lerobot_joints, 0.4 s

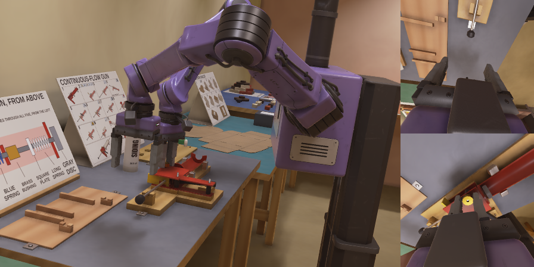R joints 137 7 31 113 -31 -45 104, 429 -92 77, 0 0 -100, -60 -80 0, 29. L joints 135 44 40 114 -43 -78 -29, 461 210 145, 0 -1 -100, -98 19 0, 87. Torso joints 770. Base. Camera 228 1367 492, 7 -98 -21, -99 -10 12
{"right_j1.pos": 137.0, "right_j2.pos": 7.2, "right_j3.pos": 30.8, "right_j4.pos": 113.2, "right_j5.pos": -31.5, "right_j6.pos": -45.2, "right_j7.pos": 104.4, "right_grip.pos": 31, "left_j1.pos": 134.6, "left_j2.pos": 44.2, "left_j3.pos": 40.5, "left_j4.pos": 113.6, "left_j5.pos": -43.4, "left_j6.pos": -77.7, "left_j7.pos": -28.6, "left_grip.pos": 93, "t1.pos": 769.8, "forward.pos": 0.0, "left.pos": 0.0, "turn_left.pos": 0.0}

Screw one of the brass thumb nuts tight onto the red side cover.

{"right_j1.pos": 129.4, "right_j2.pos": 17.9, "right_j3.pos": 39.6, "right_j4.pos": 113.3, "right_j5.pos": -45.5, "right_j6.pos": -56.0, "right_j7.pos": 61.7, "right_grip.pos": 31, "left_j1.pos": 134.7, "left_j2.pos": 44.3, "left_j3.pos": 40.5, "left_j4.pos": 113.6, "left_j5.pos": -43.3, "left_j6.pos": -77.8, "left_j7.pos": -28.6, "left_grip.pos": 93, "t1.pos": 769.2, "forward.pos": 0.0, "left.pos": 0.0, "turn_left.pos": 0.0}
